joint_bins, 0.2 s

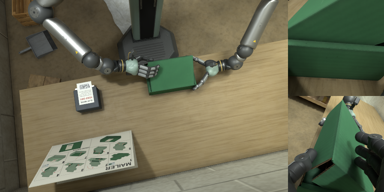R joints 27 58 -55 106 -35 29 95, 436 -77 999, 4 95 -30, 88 10 46, 61, tips 0 -40 144, 23 38 147, 0 39 147, -23 38 147. L joints 53 49 -99 76 -12 53 127, 485 122 902, -3 -96 -27, -100 3 1, 126, tips 0 90 135, 23 -95 134, 0 -90 136, -23 -87 138. Torso joints 857. Base. Camera 780 -193 2009, -19 4 -98, 19 98 0

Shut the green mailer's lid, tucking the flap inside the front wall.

128 128 128 128 128 128 127 123 128 128 128 128 128 128 128 128 128 128 128 128 128 128 128 128 128 128 128 255 128 128 128 128 128 128 128 128 128 128 128 128 128 128 128 128
